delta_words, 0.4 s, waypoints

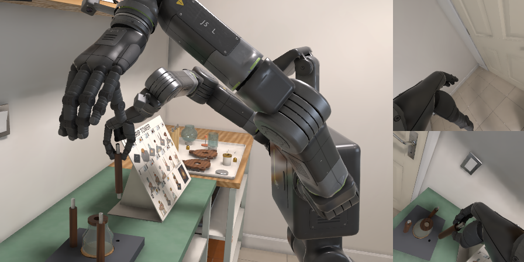R -186 319 1027, -3 100 2, -96 -4 26, 11, tips 15 33 124, 24 60 125, 6 57 125, -10 43 56, -22 42 51. L -138 131 579, 0 100 0, 44 0 90, 96, tips 15 12 123, 21 -106 124, 4 -106 125, -13 -107 122, -28 -104 102. Base. Camera 597, 1 23 97, 100 -6 0

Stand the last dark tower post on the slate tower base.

R right 1 down 95 away 1 tipaway 0 close 11t503520493i498488496m499492496r500500500l500500500 L away 1 tipaway 0 B500500500
